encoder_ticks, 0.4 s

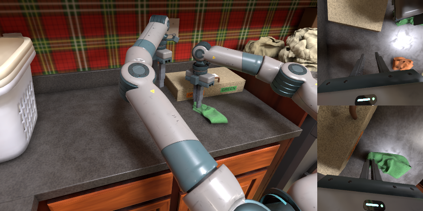R joints 107 -11 -94 46 -72 99 -65, 667 127 16, -5 -4 -100, -85 -53 6, 8. L joints 115 29 -98 54 105 -105 -36, 736 311 110, 0 0 -100, -88 -47 0, 40. Torso joints 509. Base. Camera -70 442 524, 82 -14 -55, -15 -99 2
3264,1927,974,2575,1231,3178,1312,8,3353,2381,930,2666,3245,849,1637,40,509,0,0,2048

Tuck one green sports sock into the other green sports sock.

3328,2026,1015,2777,1251,3154,1429,3,3354,2381,930,2668,3245,848,1639,40,509,0,0,2048
